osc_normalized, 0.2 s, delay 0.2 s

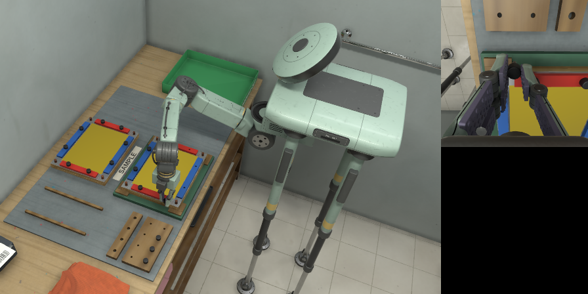R 464 416 123, 1 1 -100, 100 0 1, 15. Base. Camera 57 1330 1457, 17 -67 -72, -94 -34 10

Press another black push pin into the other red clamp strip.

[0.133, -0.321, -0.006, 0.000, 0.000, 0.000, 1.00, 0.000, 0.000, 0.000]
